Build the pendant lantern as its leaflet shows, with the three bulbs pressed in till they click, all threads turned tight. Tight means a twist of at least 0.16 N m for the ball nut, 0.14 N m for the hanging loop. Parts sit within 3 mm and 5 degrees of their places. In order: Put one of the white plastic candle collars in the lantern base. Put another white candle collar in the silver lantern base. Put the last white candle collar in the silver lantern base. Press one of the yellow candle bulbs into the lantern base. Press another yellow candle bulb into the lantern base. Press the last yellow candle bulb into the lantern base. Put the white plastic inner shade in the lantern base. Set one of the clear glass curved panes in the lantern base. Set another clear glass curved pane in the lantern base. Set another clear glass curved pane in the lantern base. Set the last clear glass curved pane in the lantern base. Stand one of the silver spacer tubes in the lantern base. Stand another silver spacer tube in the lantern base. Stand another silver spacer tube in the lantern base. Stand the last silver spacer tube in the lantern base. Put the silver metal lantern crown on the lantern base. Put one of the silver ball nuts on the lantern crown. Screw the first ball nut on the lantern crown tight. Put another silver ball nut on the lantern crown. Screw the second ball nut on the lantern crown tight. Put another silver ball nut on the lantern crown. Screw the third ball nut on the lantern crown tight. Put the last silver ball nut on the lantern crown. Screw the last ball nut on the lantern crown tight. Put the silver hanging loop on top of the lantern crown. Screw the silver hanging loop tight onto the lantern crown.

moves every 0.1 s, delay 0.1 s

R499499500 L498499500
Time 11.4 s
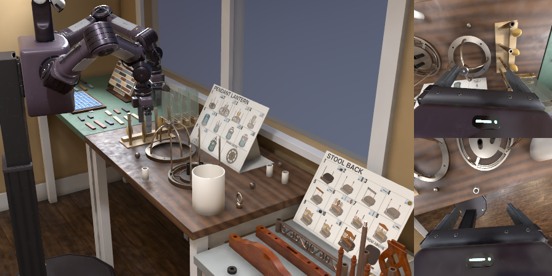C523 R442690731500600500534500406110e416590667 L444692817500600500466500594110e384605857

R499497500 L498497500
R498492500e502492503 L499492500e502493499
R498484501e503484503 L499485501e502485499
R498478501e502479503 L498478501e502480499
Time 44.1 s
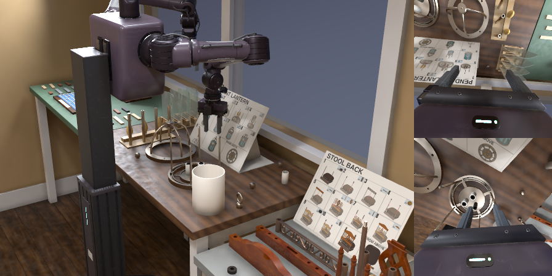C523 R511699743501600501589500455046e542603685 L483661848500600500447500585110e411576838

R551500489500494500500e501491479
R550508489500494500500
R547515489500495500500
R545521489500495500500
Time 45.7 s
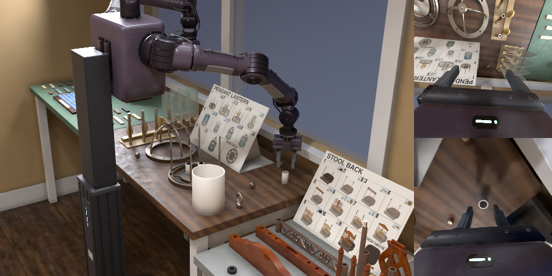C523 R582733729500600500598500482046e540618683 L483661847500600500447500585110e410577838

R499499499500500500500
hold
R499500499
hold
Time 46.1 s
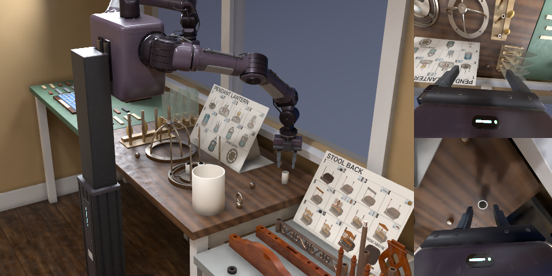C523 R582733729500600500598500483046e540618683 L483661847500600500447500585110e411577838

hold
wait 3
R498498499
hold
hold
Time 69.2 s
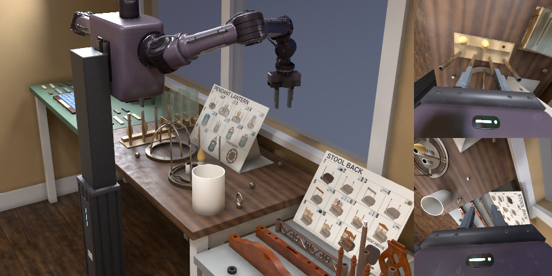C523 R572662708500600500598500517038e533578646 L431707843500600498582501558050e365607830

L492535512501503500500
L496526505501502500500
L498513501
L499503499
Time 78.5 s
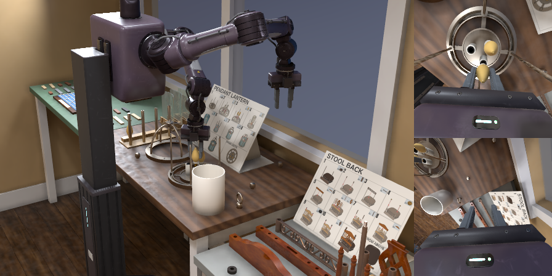C523 R572662708500600500599500517038e533577646 L491725734500600500598500483030e475618797

L499509500499500499500
hold
hold
hold
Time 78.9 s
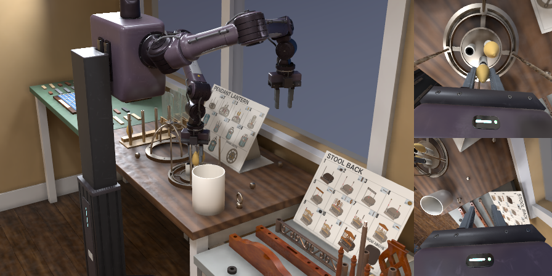C523 R572662708500600500599500517038e533577646 L491728734500600500598500482030e475620796

L499503500
L499507500
L498509500
L498509500
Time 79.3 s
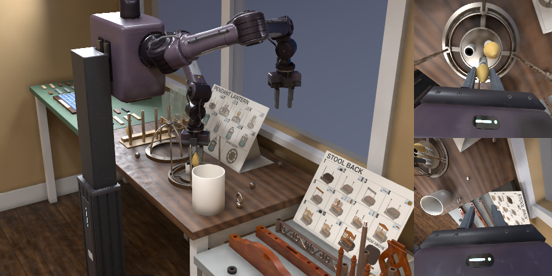C523 R572662708500600500598500517038e533577646 L491730734500600500598500482030e475621796

L498509500
L498508500500500500500
L498503500
L498498501
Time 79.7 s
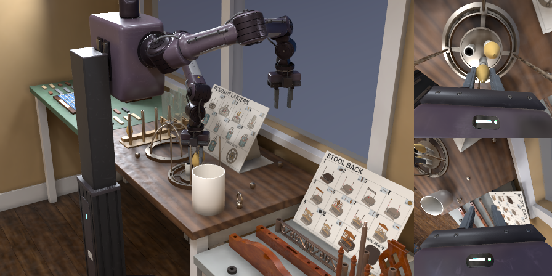C523 R572662708500600500598499517038e533577646 L491730734500600500598500482030e475621795

L498497501
hold
hold
hold
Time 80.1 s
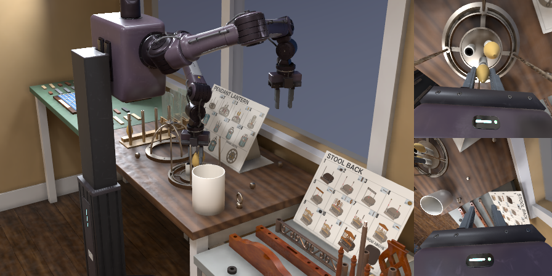C523 R572662708500600500599500517038e533577646 L491730734500600500598500482030e475622796

L498498500
L498499500500500500512
hold
hold
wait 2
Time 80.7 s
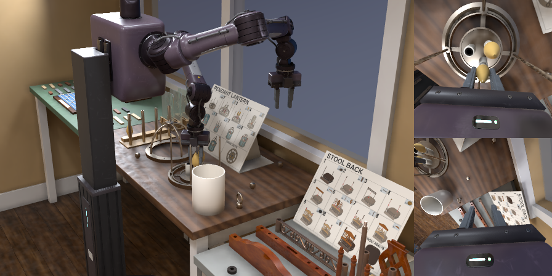C523 R572662708500600500598500517038e533577646 L491730734500600500598500482031e475622796

hold
L499498501
L499486501
L499473500500500500508
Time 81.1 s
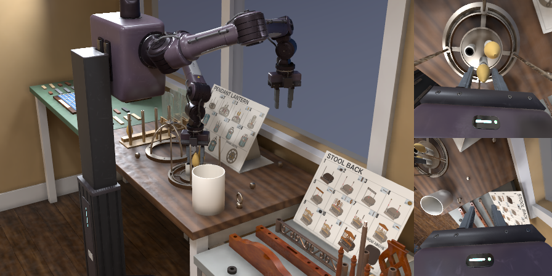C523 R572662708500600500599500517038e533577646 L491729734500600500598500482042e475621796

L499462500e502477506
L498456500e502473505
L498453500
L499455501e500468505
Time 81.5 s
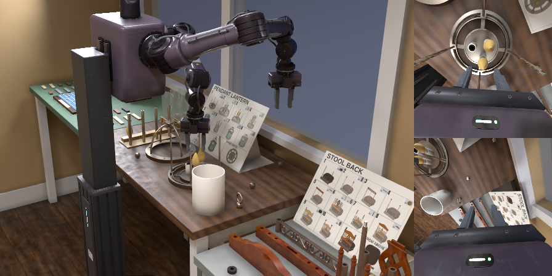C523 R572662708500600500598500517038e533577646 L491714734500600500598499482050e475612799

L499462501e500466500
L498470500e499474501
L498484500
L499495500
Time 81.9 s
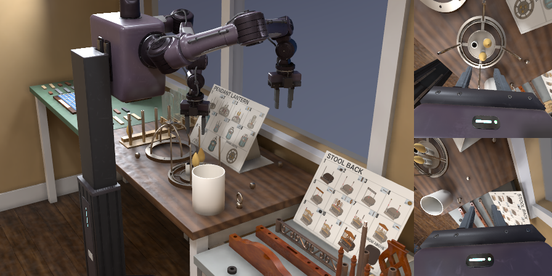C523 R572662708500600500598500517038e533577646 L491697734500600500598500482050e475599800

hold
hold
B499501499
B495505494
B486513485
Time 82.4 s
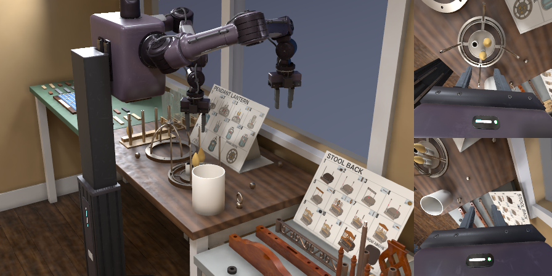C523 R572662707500600500599500517038e531577646 L491696734500600500598500482050e474598800

B475523476
B467531468
B461537461
B458540457
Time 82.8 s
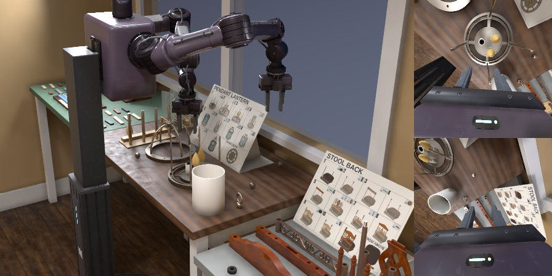C523 R559662700500600500599500510038e515577641 L480696732500600500597500475050e468598799

B458541457
B461538460
B465534464
B472527471
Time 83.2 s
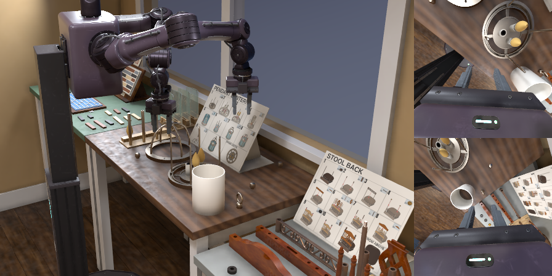C523 R527661687501600500600499496038e473577636 L453695731500600500592499462050e451598799

B481518480
L500500500 B491508491
hold
hold
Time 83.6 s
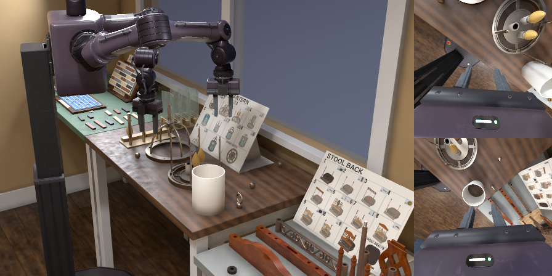C523 R516661684501600500600499491038e463577635 L445695731500600500590499457050e447598799

hold
hold
hold
hold
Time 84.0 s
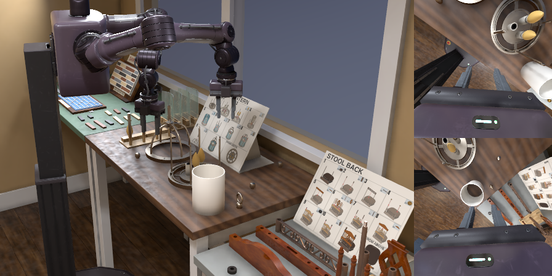C523 R518662684500600500600500491038e463577635 L447696731500600500590500457050e448598799

hold
hold
hold
L494501516500496500500
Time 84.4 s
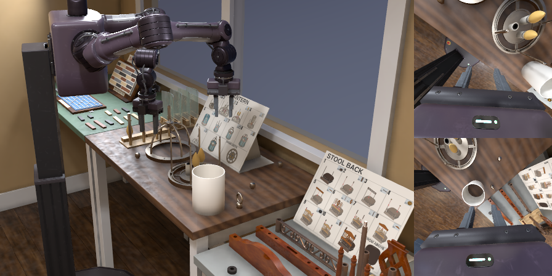C523 R517662684501600500600499491038e463577635 L445695731500600500590500457050e447598799

L487502534500493500500
L482502546500491500500
L481503552500489500500
L481504553500488500500e476497549
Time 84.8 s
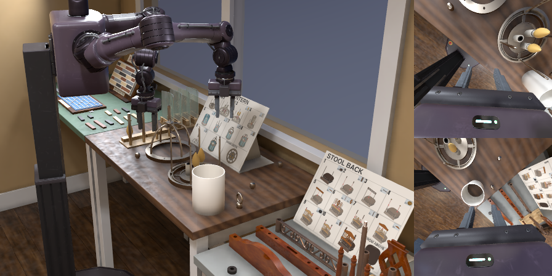C523 R517662684500600500600500491038e463577635 L441697746500600500595500468050e442599817

L482504552500488500500
L483503551500489500500
L482504552500489500500
L481504552501489500500
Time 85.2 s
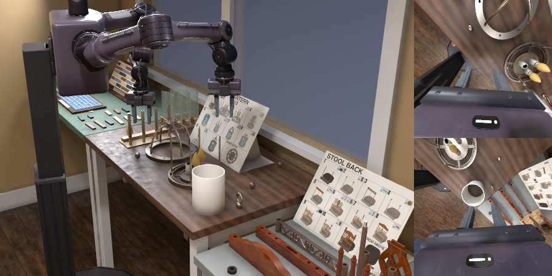C523 R517662684500600500600500491038e463577635 L433698770500600499599500486050e425598840

L480503552501489500500e444497541
L481503553500488500500e435500537
L482504552500488500500e426511532
L481504552500489500500
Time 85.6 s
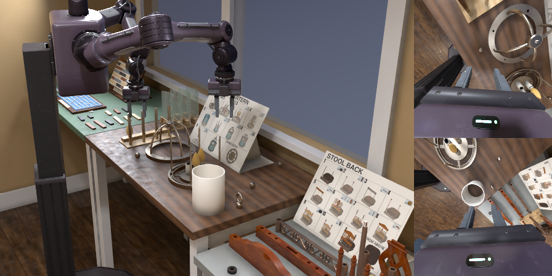C523 R517662684500600500600500491038e463577635 L427700790500600500600500501050e404598853

L481504552500489500500
L481504552501488500500
L482505552501488500500
L482511550501489501500
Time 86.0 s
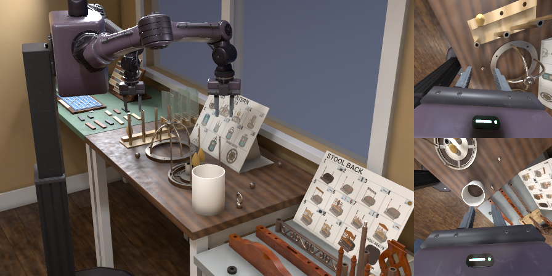C523 R517662684500600500600500491038e463578635 L419702814501600499598499519050e368604860

L484519546500489501500e465504492
L487530538500491500500e485500496
L490539529501494500500e503499501
L493536518501496500500e512500504
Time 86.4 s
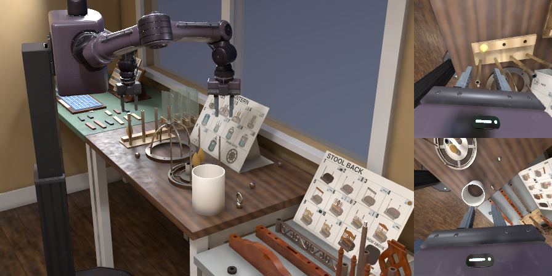C523 R517662684501600500600499491038e463577635 L412711834500600499594501534050e350606856

L497525509501498499500
L498513503501499499500
hold
hold
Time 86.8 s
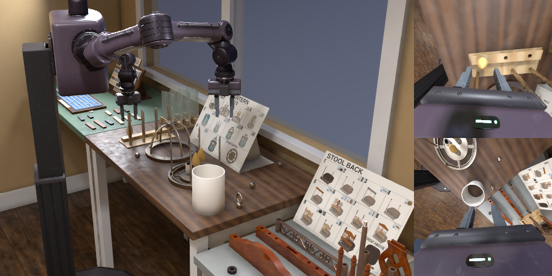C523 R517662685500600500600500491038e463577635 L410723840500600500593500538050e354607857

hold
hold
hold
hold
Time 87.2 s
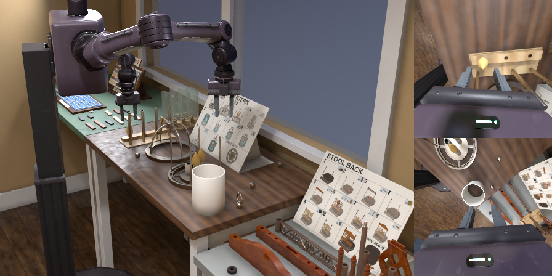C523 R517662684500600500600499491038e463577635 L410723839500600500593500538050e354607857

L499500499
L499500498
hold
hold
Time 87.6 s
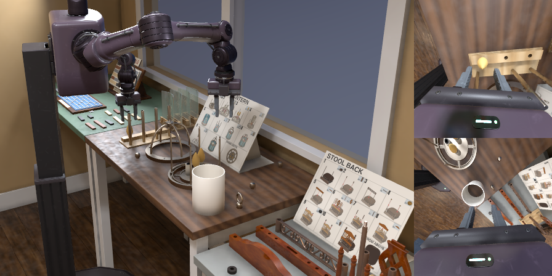C523 R517662684500600500600500491038e463577635 L410723839500600500593500538050e354607857

L499499499
hold
L499501499
L499509499
L498517500
L499522500e517506502
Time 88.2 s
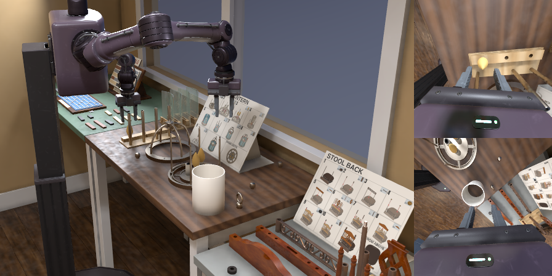C523 R517662684500600500600500491038e463577635 L410725839500600500593500538050e356607858

L499523499e518509502
L499521499e517510501
L500517499e516506502
L499509499e511503501
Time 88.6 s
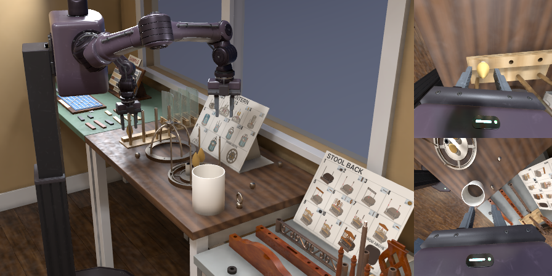C523 R517662685501600500600499491038e463577635 L410736839500600500593500538050e364610859

Le504502500
hold
L499499499500500500460
L499499499500500500460
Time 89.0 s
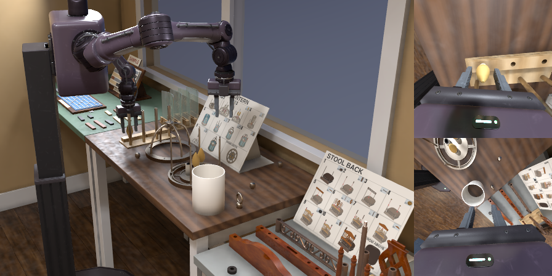C523 R517662684500600500600500491038e463577635 L410737839500600500593500538050e365611859

L499500500500500500460
hold
L499499499500500500460
L499499499500500500469
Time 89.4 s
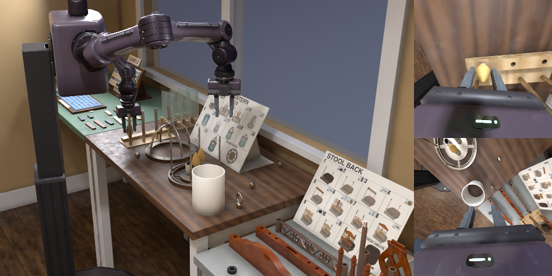C523 R517662684500600500600500491038e463577635 L410738839500600500593500538031e365611859

hold
hold
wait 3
L500483499
L501465498500499500500
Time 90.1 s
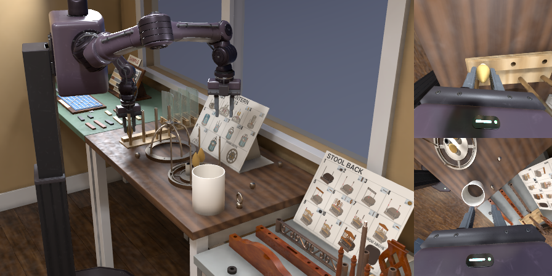C523 R517662684500600500600500491038e463577635 L410737839500600500593500538030e365611859

L503454496
L506449494500499500500
L510448493500498500500
L513449491500497501500
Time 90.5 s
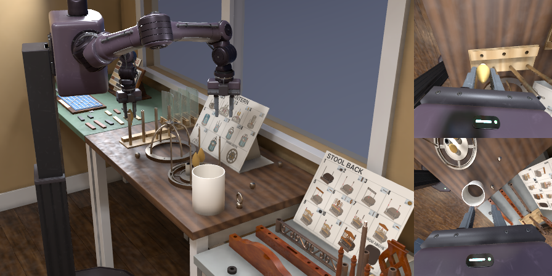C523 R517662684501600500600499491038e463577635 L413716837501600500592499539030e354606857

L517451488500497501500
L521456485500496501500
L528470478500494501500
L536484471500493500500
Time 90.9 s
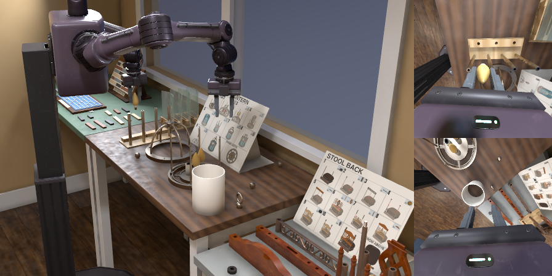C523 R517662684500600500600500491038e463577635 L423695830500600500589500546030e359605858

L540494467500493500500e563498507
L541499465500492500500e566497501
L539500462500492500500e565495495
R498499499e501498502 L537501460499492499500e564489488
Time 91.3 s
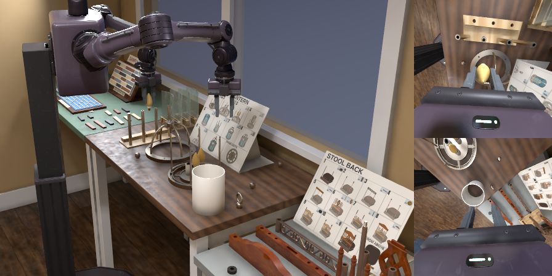C523 R517662685500600500600500491038e463577635 L441694815499600500583501556030e387604859

Re501501502 L536501460500491499500e562487482
L533501460500491500500e558495477
L532503459500492500500e553501474
L531506458500492499500e549507470
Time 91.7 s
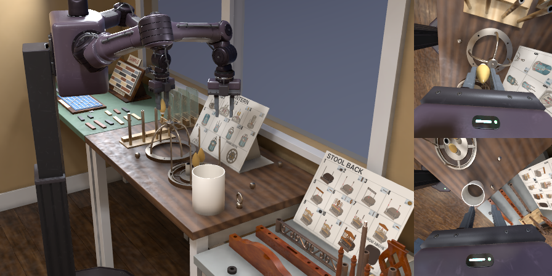C523 R517662684501600500600499491038e463577635 L457695797499600500574500567030e413601849

L529509457500491499500e545509468
L527511456499492499500e542510465
L525511455499492499500
L523511454500492499500
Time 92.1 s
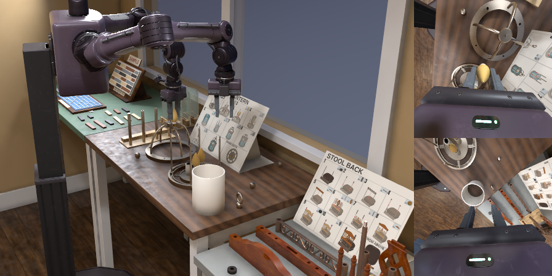C523 R517662684500600500600500491038e463577635 L470700777500600500565500576030e431605834

L521511454500492500500
L520511454500492500500
L519512453500492499500e522511454
L516516455499493499500e518513454
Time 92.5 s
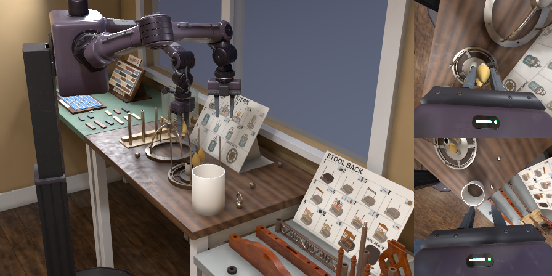C523 R517662684500600500600500491038e463577635 L479705758499600500556500583030e440610819

L511526467499495499500e511518462
L506534480500496499500e505521470
L502532492
L499525500
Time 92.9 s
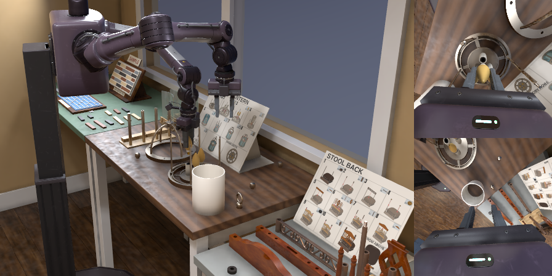C523 R517662684500600500600500491038e463577635 L484717744500600500550500587030e446617802

L498514502
L499504501
hold
hold
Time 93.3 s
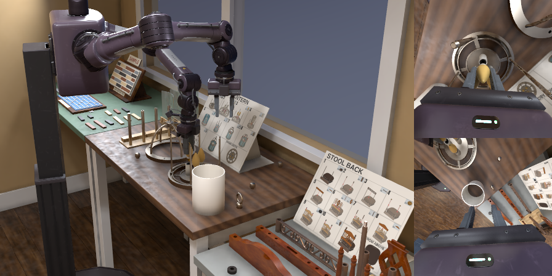C523 R517662684500600500600500491038e463577635 L484723745500600500550500587030e445621799

hold
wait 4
L498499501
L497499502
hold
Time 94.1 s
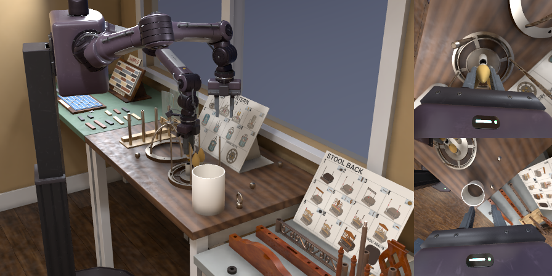C523 R517662684500600500600500491038e463577635 L484723745500600500550500587030e445621800

hold
hold
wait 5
L498505501
L498511501
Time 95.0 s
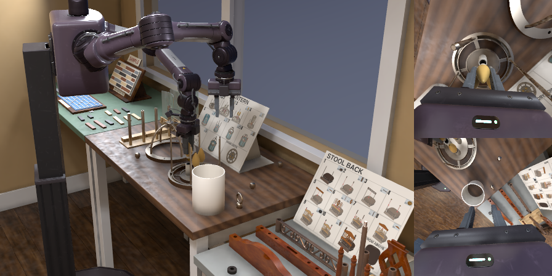C523 R517662684500600500600500491038e463577635 L483723745500600500550500587030e445621800

L499512500
L499509500
hold
L499500501
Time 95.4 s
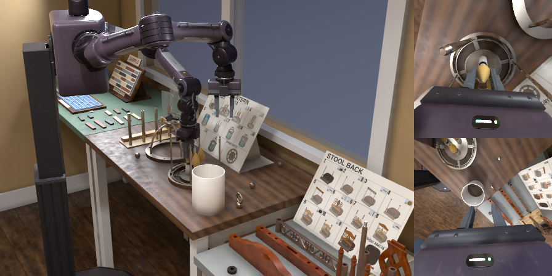C523 R517662684500600500600500491038e463577635 L483728745500600500550500587030e445624798

hold
hold
L498503501
L498507501
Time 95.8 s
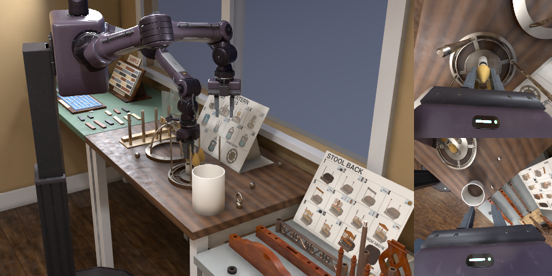C523 R517662684500600500600500491038e463577635 L483729745500600500550500587030e445625798

L499508501
L499509501
L499510501
L499508501
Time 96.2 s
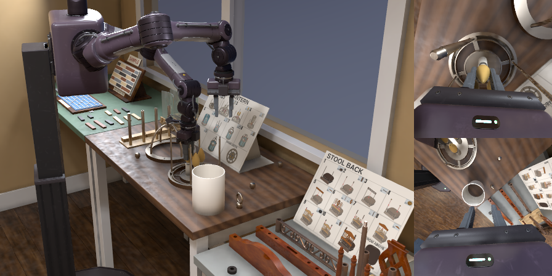C523 R516661684501600500600499491038e463577635 L483730745500600500550500587030e445625797

L499503501
L498498501
L498497501
hold
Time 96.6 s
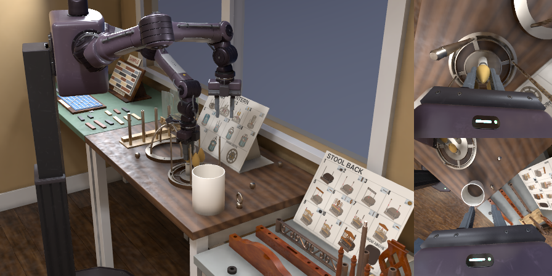C523 R517662684500600500600500491038e463577635 L483730745500600500550500587030e445625798

hold
hold
L499498500
L499499500500500500512
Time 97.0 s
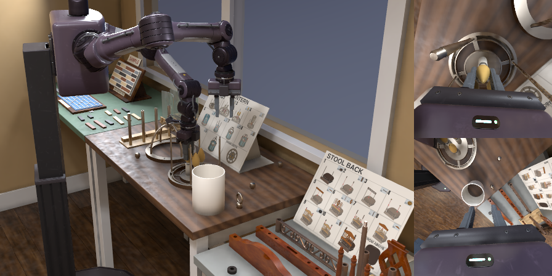C523 R517662684500600500600500491038e463577635 L483730745500600500550500587030e445625798

hold
hold
hold
R498502500500500500486 L498497501
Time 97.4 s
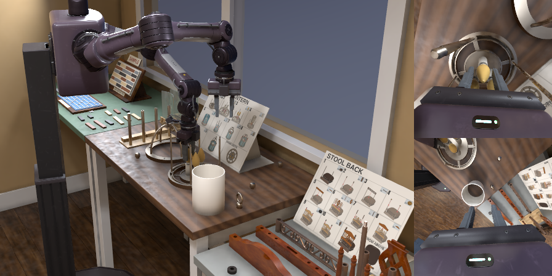C523 R517662684500600500600500491038e463577635 L484730745500600500550500587042e445625798

R498514499 L498483501
R499529496 L498467503e504480508
R500540494 L497459510
R501547494 L495459519
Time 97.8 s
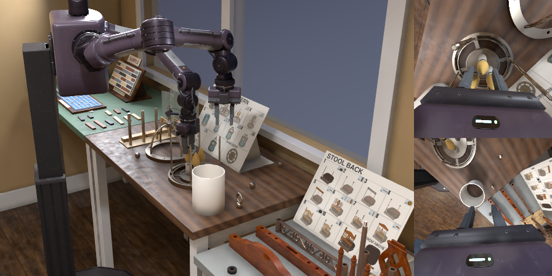C523 R517674682500600500600500491029e465582634 L483717747501600500550500587042e445618803

R500549494e509526502 L494465532
R500549494e509531502 L492471543
R500548494e508530503 L491473548e485475537
R499546494e508525506 L491473549e484463533
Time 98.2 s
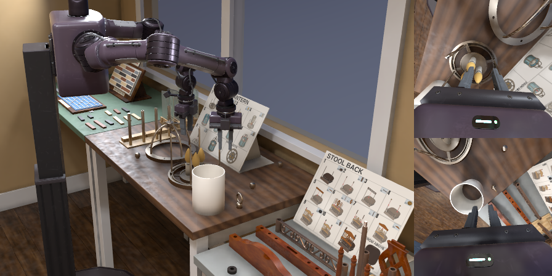C523 R518696679500600500600500491024e468594635 L481703764501600500550500587042e440608820

R499536496e506522506 L490474548e481463531
R499524497500500500500e504519505 L490474547e477475531
R499512499 L491474547e474482530
L491474548e473481526
